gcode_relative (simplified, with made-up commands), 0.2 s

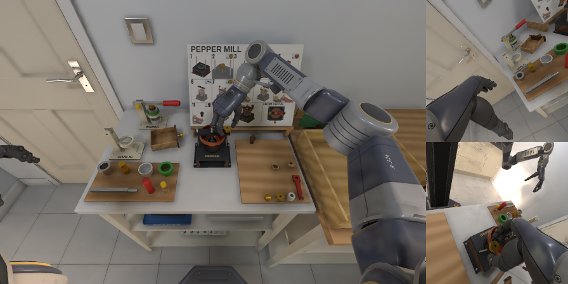R 549 -46 156, 0 -1 -100, -55 84 0, 37, tips 15 21 124, 24 73 125, 6 72 125, -10 40 66, -21 39 60. L 328 479 197, 0 0 -100, -100 0 0, 96, tips 15 12 123, 21 -106 124, 4 -106 125, -13 -107 122, -28 -104 102. Base. Head 0 49. Camera 112 2 582, 66 0 -75, 0 -100 0

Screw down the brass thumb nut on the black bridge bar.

T1 G91 G1 X0.3 Y0.1 Z0.4 A0.0 B0.0 C0.0 S30.2
T1 M100 (thumb) -0.1 5.2 0.0
T1 M100 (index) -0.1 -5.3 0.2
T1 M100 (middle) 0.0 -5.2 -0.1
